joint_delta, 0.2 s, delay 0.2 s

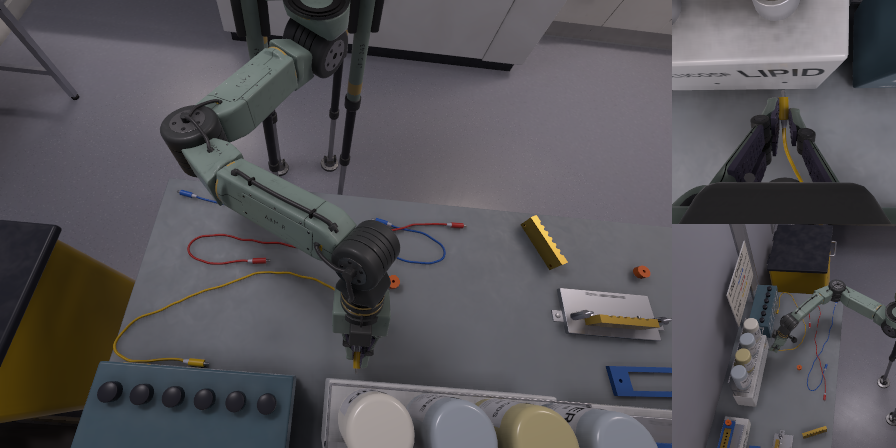R joints 47 94 -77 93 76 -85 60, 864 -1 72, 43 0 -90, -21 -97 -10, 11. Torso joints 614. Base. Camera 887 -87 697, -39 12 -91, 14 99 7

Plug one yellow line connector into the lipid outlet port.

R487500500470500499492489 B500500500
